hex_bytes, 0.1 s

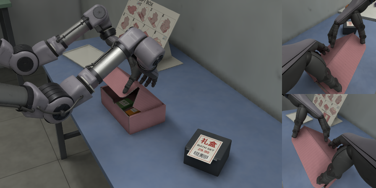R -29 635 1041, -46 89 7, 42 15 89, 96, tips 15 -9 123, 26 104 125, 5 107 126, -16 106 122, -40 102 103. L -85 635 1134, -15 89 -44, -99 -15 5, 96, tips 15 13 123, 26 -105 124, 5 -106 125, -16 -106 122, -40 -101 104. Base. Camera 802, 0 54 84, 100 0 0

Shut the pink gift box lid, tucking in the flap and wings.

7F180380B8008008000008008008008008008008008008008008008008008008007F47F9805800800800000800800800800800800800800800800800800800800800800800800
